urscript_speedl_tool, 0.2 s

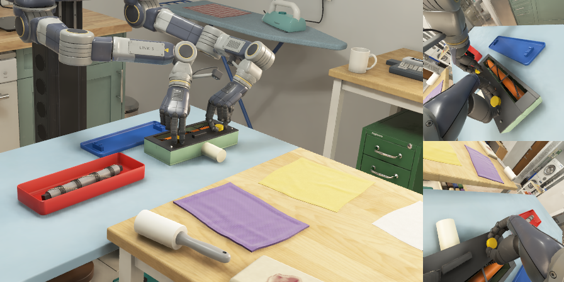R -41 705 1705, 0 100 0, -11 0 -99, 18, tips 14 29 124, 24 61 125, 6 63 125, -10 42 56, -22 41 51. L 73 705 1816, 0 100 -1, 84 0 54, 19, tips 16 -30 124, 24 -64 125, 6 -64 125, -10 -43 56, -22 -42 50. Base. Camera 768, 3 38 92, 100 -7 0

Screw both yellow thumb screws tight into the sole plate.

speedl(in_tool([0.002, 0.001, 0.000, -0.02, 0.03, 0.02]), a=5) # right
rq_move(246) # right
set_thumb([0.000, 0.000, 0.000]) # right
set_index([0.000, 0.000, 0.000]) # right
set_middle([0.000, 0.000, 0.000]) # right
set_ring([0.000, 0.000, 0.000]) # right
set_little([0.000, 0.000, 0.000]) # right
speedl(in_tool([0.000, -0.002, 0.000, 0.00, 0.00, 0.00]), a=5) # left
rq_move(245) # left
set_thumb([0.000, 0.000, 0.000]) # left
set_index([0.000, 0.000, 0.000]) # left
set_middle([0.000, 0.000, 0.000]) # left
set_ring([0.000, 0.000, 0.000]) # left
set_little([0.000, 0.000, 0.000]) # left
set_base([0.000, 0.000, 0.00])
